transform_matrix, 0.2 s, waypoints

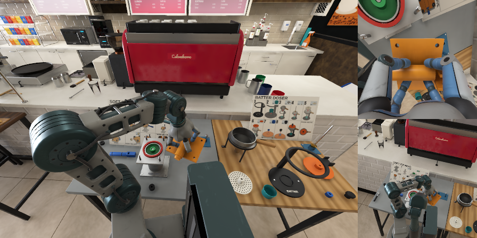R -159 -349 223, -22 -16 -96, -96 -14 24, 52, tips 0 -35 156, 35 0 156, 0 35 156, -35 0 156. Base. Head -98 39. Camera -72 78 723, -10 -77 -64, -99 13 0
matrix: 0.177 -0.960 -0.217 -0.159 -0.976 -0.143 -0.165 -0.349 0.127 0.241 -0.962 0.223; gripper: 0.052; thumb: 0.000 -0.035 0.156; index: 0.035 0.000 0.156; middle: 0.000 0.035 0.156; ring: -0.035 0.000 0.156
base: 0.000 0.000 0.000
head: -1.704 0.689

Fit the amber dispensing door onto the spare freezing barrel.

matrix: -0.153 -0.969 -0.196 -0.113 -0.963 0.191 -0.189 -0.360 0.221 0.160 -0.962 0.270; gripper: 0.037; thumb: 0.000 -0.012 0.145; index: -0.001 0.000 0.136; middle: 0.000 -0.003 0.136; ring: 0.003 0.000 0.135
